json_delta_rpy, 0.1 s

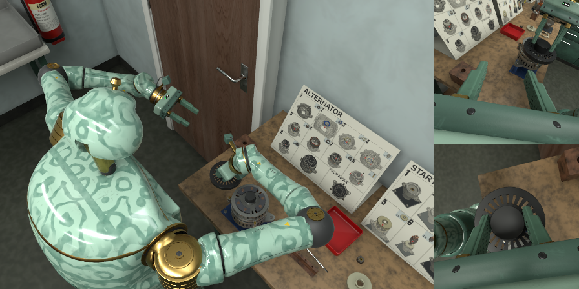R 383 14 217, 1 51 -86, 100 0 1, 47. L 415 238 274, 35 -87 -36, -93 -37 0, 56. Base. Camera -71 -521 1283, 38 47 -80, 76 -65 -3

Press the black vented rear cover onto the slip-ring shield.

{"right": {"position": {"x": 3.1, "y": -19.5, "z": 3.0}, "grip": 0.34}}
